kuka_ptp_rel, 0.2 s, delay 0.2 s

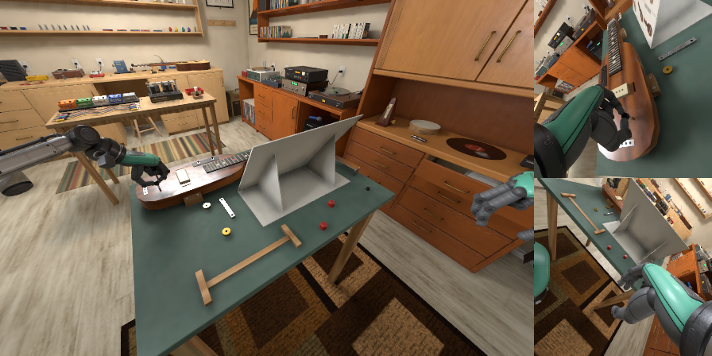R joints 73 112 -63 108 131 -69 -58, 362 -448 1011, 0 1 -100, 64 77 1, 42, tips 15 19 125, 24 75 126, 7 75 126, -10 40 66, -21 39 60. L joints 93 61 -89 69 112 -56 -43, 613 370 902, 0 3 -100, -73 68 2, 2, tips 18 -34 106, 18 -57 108, 6 -45 63, -10 -43 56, -22 -42 51. Torso joints 224. Base. Head 0 30. Camera 156 0 1290, 78 0 -62, 0 -100 0

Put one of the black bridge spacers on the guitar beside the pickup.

R: PTP_REL {A1 -0.02, A2 -0.06, A3 -0.01, A4 -0.07, A5 -0.01, A6 -0.01, A7 -0.02}
R: GRIP(41.3)
L: PTP_REL {A1 -0.32, A2 -0.05, A3 0.07, A4 -0.12, A5 0.25, A6 0.03, A7 -0.12}
L: GRIP(0.0)
